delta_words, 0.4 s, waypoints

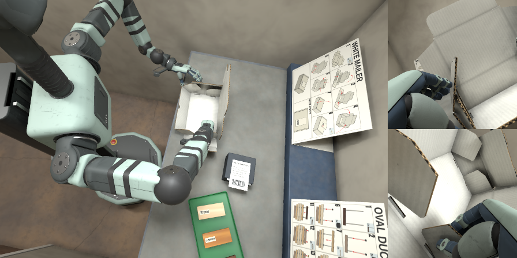R 107 896 353, 22 98 -1, 13 -2 99, 0, tips 14 31 103, 17 41 104, 3 40 104, -10 44 100. L 31 859 592, 50 70 -51, -80 60 4, 81, tips 13 10 103, 18 -90 104, 3 -88 105, -10 -88 102. Base. Camera 1744, 5 92 38, 100 -5 0

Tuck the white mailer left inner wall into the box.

R left 2 down 5 ccw 1 tipleft 1t502526488i498479487m501499500r500500500 L right 3 up 2 near 12 ccw 12 tipleft 1t500504498i500495498m500495498r500496498 B500500500
